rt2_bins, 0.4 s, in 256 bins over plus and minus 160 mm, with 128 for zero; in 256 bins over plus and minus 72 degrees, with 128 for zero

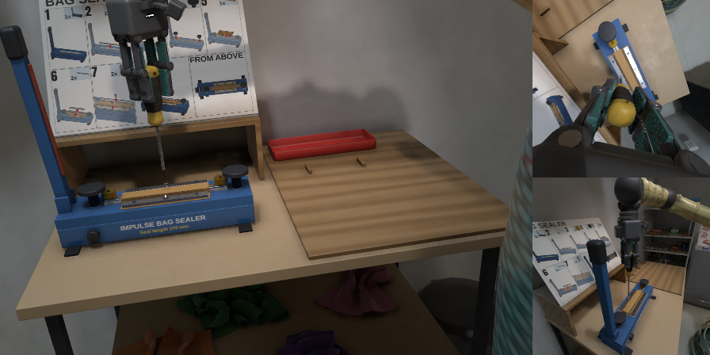R 814 -37 254, 0 -1 -100, -13 99 -1, 31. Base. Camera 80 422 435, 66 -64 -40, -72 -69 -7

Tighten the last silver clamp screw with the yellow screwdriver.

0 128 128 128 129 128 173 255 128 128 128
